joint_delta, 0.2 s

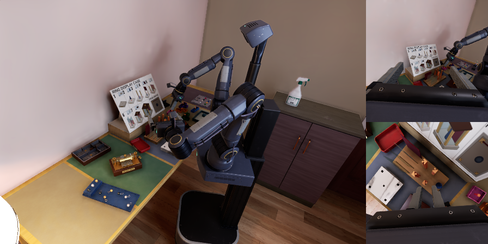R joints 91 10 86 126 -35 37 -4, 383 -269 1049, 32 12 -94, 34 -94 0, 22. L joints 26 -2 -15 107 64 97 61, 370 268 1294, 41 -91 -7, -91 -41 0, 110. Torso joints 586. Base. Camera 271 1041 1779, 1 -84 -54, -99 -8 10

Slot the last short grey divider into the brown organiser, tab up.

R497500497500499500502500 L500501500499500500500500 B475447500
